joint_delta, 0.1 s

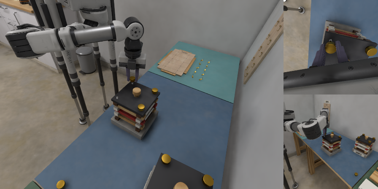R joints 70 97 -75 133 -74 96 -69, 574 -14 213, 0 0 -100, 71 70 0, 26. Torso joints 653. Base. Camera 985 -347 613, -52 51 -69, 66 75 6

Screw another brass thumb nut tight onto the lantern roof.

R499497494506495495506493 B500500500
